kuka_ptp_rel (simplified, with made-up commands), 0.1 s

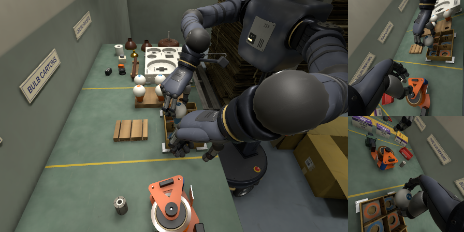R joints 87 -13 -82 59 -122 69 -135, 584 223 171, 0 0 -100, 86 50 -1, 49, tips 15 10 124, 24 74 125, 6 74 126, -10 42 56, -22 42 51. L joints 89 47 -58 38 99 -95 -66, 629 449 252, 0 0 -100, -50 86 0, 27, tips 15 -26 124, 21 -68 125, 4 -68 125, -13 -68 122, -27 -71 109. Torso joints 700. Camera 774 657 574, -28 -68 -67, -94 35 4

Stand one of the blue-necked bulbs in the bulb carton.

R: PTP_REL {A1 -0.01, A2 -0.07, A3 -0.01, A4 -0.07, A5 -0.02, A6 0.01, A7 0.00}
R: GRIP(33.8)
L: PTP_REL {A1 -0.02, A2 0.02, A3 0.01, A4 -0.05, A5 0.01, A6 -0.01, A7 -0.07}
L: GRIP(26.2)
